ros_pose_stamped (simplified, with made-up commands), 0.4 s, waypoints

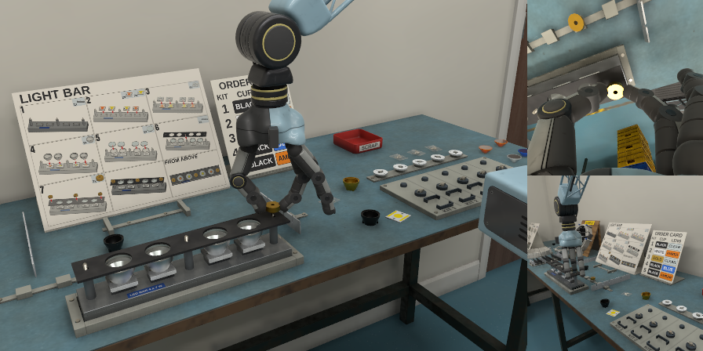R 485 399 914, 0 1 -100, -24 -97 -1, 20, tips 0 -22 175, 30 95 176, 0 21 178, -30 95 176. Base. Camera -289 663 1308, 88 -28 -39, -32 -95 -4
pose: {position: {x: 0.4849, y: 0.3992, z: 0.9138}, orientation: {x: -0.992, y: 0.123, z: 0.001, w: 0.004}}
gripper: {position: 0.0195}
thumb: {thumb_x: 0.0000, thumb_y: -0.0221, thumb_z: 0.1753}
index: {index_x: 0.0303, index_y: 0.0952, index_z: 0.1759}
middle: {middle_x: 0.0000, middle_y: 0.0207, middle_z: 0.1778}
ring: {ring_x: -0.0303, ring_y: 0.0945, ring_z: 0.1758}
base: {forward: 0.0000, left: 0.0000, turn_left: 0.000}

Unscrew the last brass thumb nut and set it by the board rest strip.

pose: {position: {x: 0.4973, y: 0.3973, z: 0.9354}, orientation: {x: -0.939, y: 0.343, z: 0.004, w: 0.004}}
gripper: {position: 0.0046}
thumb: {thumb_x: 0.0000, thumb_y: -0.0103, thumb_z: 0.1713}
index: {index_x: 0.0303, index_y: 0.0954, index_z: 0.1758}
middle: {middle_x: 0.0000, middle_y: 0.0018, middle_z: 0.1709}
ring: {ring_x: -0.0303, ring_y: 0.0946, ring_z: 0.1757}
base: {forward: -0.0001, left: 0.0001, turn_left: 0.000}
